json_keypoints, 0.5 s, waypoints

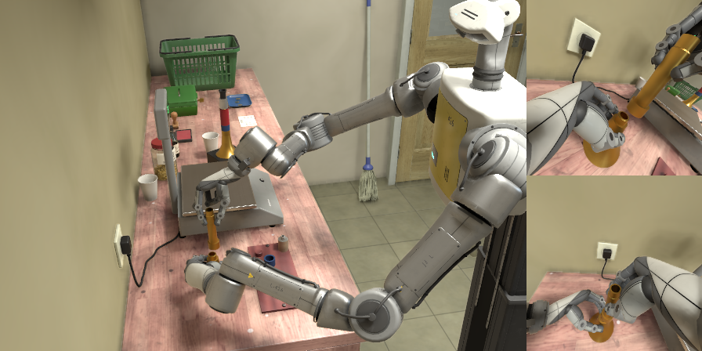R 714 23 203, 8 36 -93, 97 -23 0, 15, tips 16 34 134, 26 64 136, 7 66 135, -11 47 60. L 724 29 66, -21 -87 -45, -97 23 0, 28, tips 14 -25 134, 25 -67 135, 6 -71 135, -11 -70 131. Base. Camera 526 1115 941, 4 -87 -49, -100 -2 -4
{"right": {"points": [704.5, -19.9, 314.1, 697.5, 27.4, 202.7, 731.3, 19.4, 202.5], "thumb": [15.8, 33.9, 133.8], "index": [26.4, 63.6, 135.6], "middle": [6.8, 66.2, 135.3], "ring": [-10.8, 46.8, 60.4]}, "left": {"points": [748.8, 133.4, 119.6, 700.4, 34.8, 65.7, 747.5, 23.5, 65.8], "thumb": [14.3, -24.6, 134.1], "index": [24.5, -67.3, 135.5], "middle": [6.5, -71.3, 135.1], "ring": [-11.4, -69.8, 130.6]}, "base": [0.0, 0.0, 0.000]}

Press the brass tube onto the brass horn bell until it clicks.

{"right": {"points": [708.2, -17.4, 302.6, 709.1, 28.6, 191.2, 729.0, 23.8, 191.3], "thumb": [16.8, 50.6, 128.9], "index": [24.0, 55.8, 133.2], "middle": [6.5, 59.1, 132.2]}, "left": {"points": [748.3, 133.3, 118.8, 706.9, 32.9, 65.0, 739.5, 25.1, 65.0], "thumb": [14.3, -42.6, 130.1], "index": [23.0, -55.5, 131.6], "middle": [6.4, -66.9, 132.9], "ring": [-11.3, -68.8, 130.7]}, "base": [0.0, 0.1, 0.000]}
